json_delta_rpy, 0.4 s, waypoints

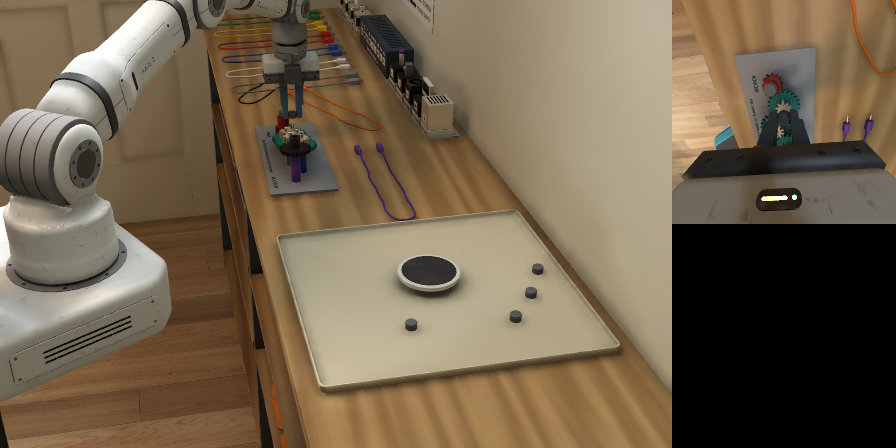R 718 343 73, 0 1 -100, 86 -50 0, 17. Base. Camera -367 -1116 837, 55 67 -49, 77 -64 -1

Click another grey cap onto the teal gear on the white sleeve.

{"arm": {"position": {"x": 0.9, "y": -1.1, "z": -6.7}, "rotation": {"roll": 0.2, "pitch": -0.2, "yaw": 0.0}, "grip": 0.08}}
